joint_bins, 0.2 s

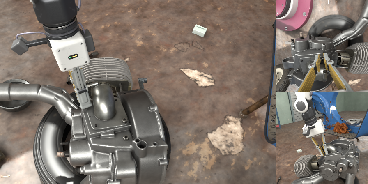R joints 21 106 61 -37 24 82, 416 -222 323, -19 -19 -96, 90 35 -25, 13. Camera 24 -275 871, 60 -11 -79, -4 -99 10

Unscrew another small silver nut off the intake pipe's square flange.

126 132 115 143 142 150 50
